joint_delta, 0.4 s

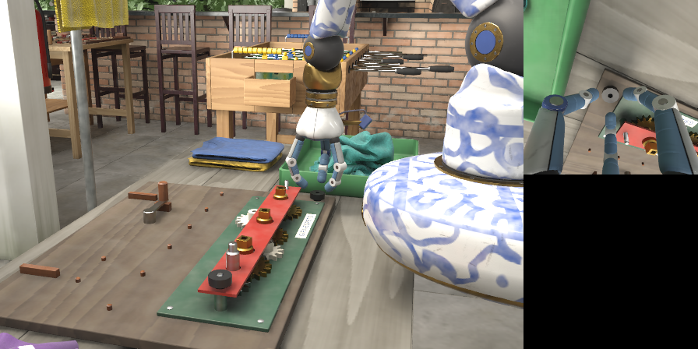R joints 42 36 1 123 -1 20 -126, 344 -247 59, 1 0 -100, 8 100 0, 41, tips 0 -28 146, 25 14 146, -25 14 146. Torso joints 568. Base. Camera 170 784 397, 26 -92 -30, -96 -27 0

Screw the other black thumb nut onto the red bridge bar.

R493529495494493479504499t500500500i500500500m500500500 B500500500
